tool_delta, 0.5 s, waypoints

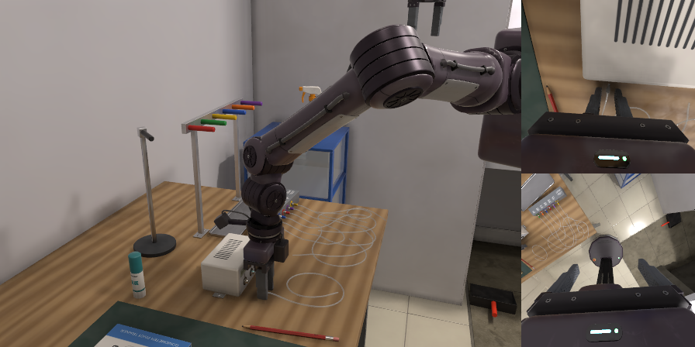R 425 56 1204, 0 100 0, 74 0 67, 110. L 1 529 761, 0 100 0, 35 0 94, 24. Base. Camera 1402, -1 34 94, 100 2 0

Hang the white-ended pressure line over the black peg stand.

R500500500500500500500 L497503480500500500500
